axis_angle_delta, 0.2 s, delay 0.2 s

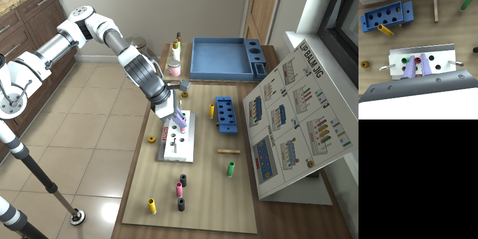R 716 -193 82, 45 -16 -88, -36 -93 -1, 15. Camera 509 -675 612, 27 66 -70, 92 -40 -3

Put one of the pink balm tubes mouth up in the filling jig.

position: 0.0 0.0 -0.9; gripper: 0.9
